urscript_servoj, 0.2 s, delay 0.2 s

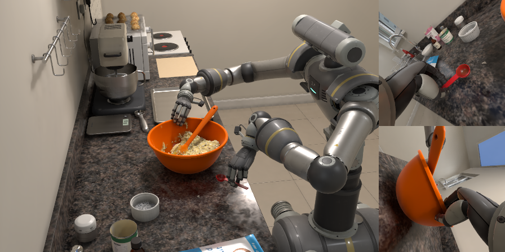R joints 65 55 -56 88 -39 48 79, 634 -161 1019, 44 56 -71, -11 81 57, 0, tips 12 30 104, 17 41 105, 4 43 105, -11 46 103, -24 40 92. L joints 86 55 -83 134 40 -114 111, 503 227 998, 6 10 -99, -73 -67 -11, 8, tips 13 -30 104, 20 -51 105, 5 -50 105, -9 -35 48, -18 -35 43. Torso joints 236. Camera 766 1288 1769, -10 -88 -46, -99 13 -3
servoj([1.1330, 0.9574, -0.9764, 1.5384, -0.6811, 0.8380, 1.3704]) # right
rq_move(255) # right
set_thumb([0.012, 0.030, 0.104]) # right
set_index([0.017, 0.041, 0.105]) # right
set_middle([0.004, 0.043, 0.105]) # right
set_ring([-0.011, 0.046, 0.103]) # right
set_little([-0.024, 0.040, 0.092]) # right
servoj([1.5045, 0.9526, -1.4414, 2.3386, 0.7038, -1.9885, 1.9451]) # left
rq_move(230) # left
set_thumb([0.013, -0.030, 0.104]) # left
set_index([0.020, -0.051, 0.105]) # left
set_middle([0.005, -0.050, 0.105]) # left
set_ring([-0.009, -0.035, 0.048]) # left
set_little([-0.018, -0.035, 0.043]) # left
set_torso([0.236])

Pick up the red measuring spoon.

servoj([1.1326, 0.9579, -0.9761, 1.5381, -0.6799, 0.8371, 1.3721]) # right
set_thumb([0.014, 0.041, 0.100]) # right
set_index([0.017, 0.037, 0.103]) # right
set_middle([0.004, 0.039, 0.103]) # right
set_ring([-0.011, 0.043, 0.101]) # right
set_little([-0.025, 0.040, 0.092]) # right
servoj([1.7138, 0.8961, -1.5886, 2.2518, 0.6751, -1.9314, 1.6650]) # left
rq_move(255) # left
set_thumb([0.014, -0.041, 0.100]) # left
set_index([0.019, -0.045, 0.103]) # left
set_middle([0.005, -0.046, 0.103]) # left
set_ring([-0.009, -0.035, 0.047]) # left
set_little([-0.018, -0.034, 0.044]) # left
